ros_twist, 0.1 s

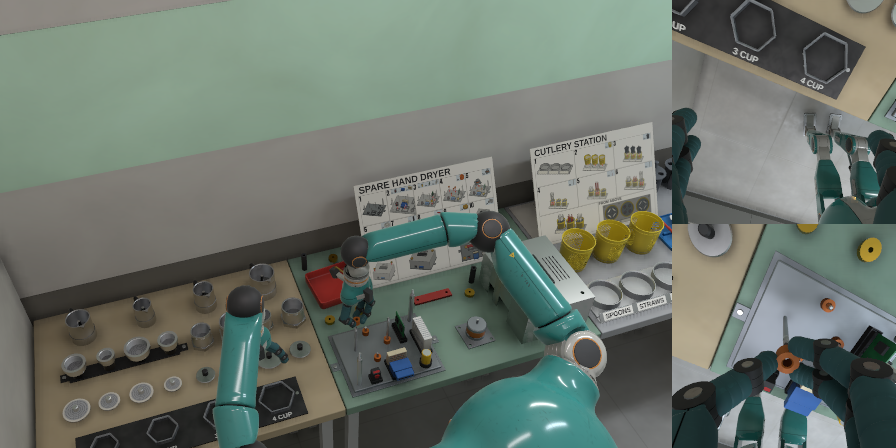R 522 15 1003, 0 0 -100, 17 -99 0, 7, tips 0 -12 145, 12 11 146, -12 11 147. L 484 328 1085, 0 0 -100, 0 -100 0, 126, tips 0 75 145, 12 -74 147, -12 -74 147. Base. Camera -331 736 2346, 58 -45 -68, -62 -78 -1

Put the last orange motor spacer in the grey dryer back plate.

right_twist: {linear: {x: 0.001, y: 0.001, z: -0.022}, angular: {x: -0.06, y: 0.01, z: 0.00}}
right_gripper: {position: 0.000}
right_thumb: {thumb_x: 0.000, thumb_y: 0.000, thumb_z: 0.000}
right_index: {index_x: 0.000, index_y: 0.000, index_z: 0.000}
right_middle: {middle_x: 0.000, middle_y: 0.000, middle_z: 0.000}
left_twist: {linear: {x: 0.000, y: 0.000, z: 0.000}, angular: {x: 0.00, y: 0.00, z: 0.00}}
left_gripper: {position: 0.126}
left_thumb: {thumb_x: 0.000, thumb_y: 0.000, thumb_z: 0.000}
left_index: {index_x: 0.000, index_y: 0.000, index_z: 0.000}
left_middle: {middle_x: 0.000, middle_y: 0.000, middle_z: 0.000}
cmd_vel: {linear: {x: 0.000, y: 0.000}, angular: {z: 0.00}}
